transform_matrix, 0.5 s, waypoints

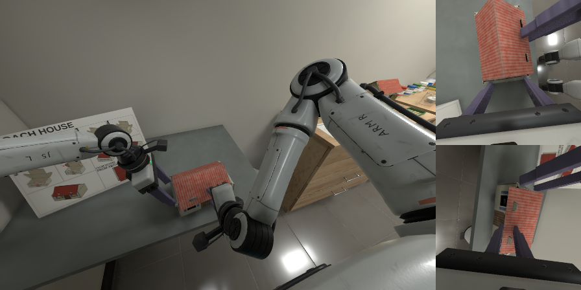R 412 -110 86, 75 3 -66, 66 3 75, 28. L 481 27 90, 1 -27 -96, -100 -5 0, 85. Base. Camera 149 -31 540, 72 -28 -64, -36 -93 0
right matrix: -0.044 0.658 0.752 0.412 0.999 0.030 0.033 -0.110 -0.001 0.753 -0.658 0.086; gripper: 0.028
left matrix: 0.053 -0.999 0.015 0.481 -0.960 -0.055 -0.273 0.027 0.274 0.000 -0.962 0.090; gripper: 0.085
base: 0.000 0.000 0.000

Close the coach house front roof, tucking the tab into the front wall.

right matrix: -0.051 0.769 0.637 0.421 0.998 0.026 0.050 -0.150 0.022 0.638 -0.769 0.130; gripper: 0.066
left matrix: 0.046 -0.999 0.008 0.478 -0.964 -0.046 -0.262 0.050 0.262 0.004 -0.965 0.115
